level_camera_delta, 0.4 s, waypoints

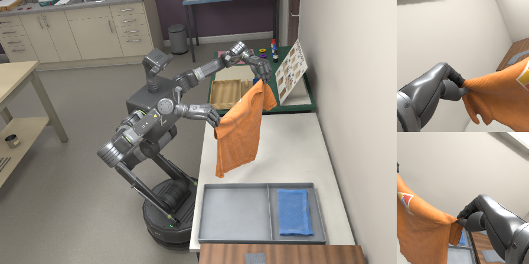R -30 838 1150, 58 80 13, 79 -52 -32, 0, tips 14 42 124, 22 51 126, 2 48 126, -13 47 122, -28 49 109. L 211 840 1426, 29 82 -49, -57 56 60, 0, tips 15 -38 125, 22 -51 126, 5 -48 126, -13 -47 121, -27 -49 110. Base. Camera 1305, -8 61 79, 99 13 0

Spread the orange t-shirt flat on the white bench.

R491523529503503507500t506534481i497479490m503490494r500501500l500500500 L540522478502514500500t504464481i497520490m500512493r500500500l500500500 B500500500
